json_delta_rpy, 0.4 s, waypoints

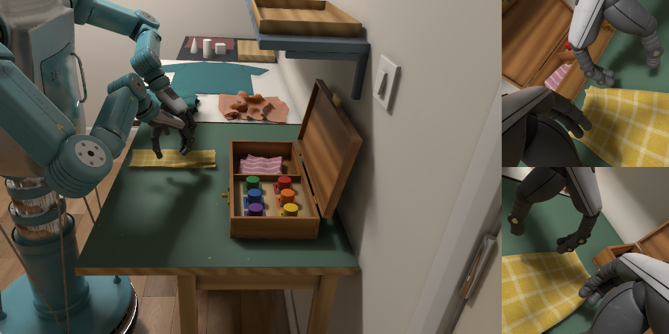R 394 -1 62, 0 0 -100, 89 46 0, 50, tips 15 14 124, 21 79 125, 4 79 125. L 396 115 62, 0 0 -100, -88 48 0, 51, tips 15 -14 125, 21 -80 125, 4 -80 125. Base. Camera 532 -979 583, 7 86 -50, 100 -6 5

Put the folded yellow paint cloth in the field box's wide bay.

{"right": {"position": {"x": -1.6, "y": 18.0, "z": -38.4}, "rotation": {"roll": 0.0, "pitch": -0.1, "yaw": -0.8}, "thumb": {"thumb_x": -0.1, "thumb_y": -0.2, "thumb_z": 0.0}, "index": {"index_x": 0.0, "index_y": 0.6, "index_z": -0.1}, "middle": {"middle_x": 0.0, "middle_y": -0.2, "middle_z": 0.0}}, "left": {"position": {"x": -6.5, "y": -15.6, "z": -37.6}, "rotation": {"roll": 0.0, "pitch": 0.1, "yaw": 5.1}, "thumb": {"thumb_x": 0.1, "thumb_y": -0.2, "thumb_z": 0.0}, "index": {"index_x": 0.0, "index_y": -0.7, "index_z": 0.3}, "middle": {"middle_x": 0.0, "middle_y": -0.6, "middle_z": -0.4}}}
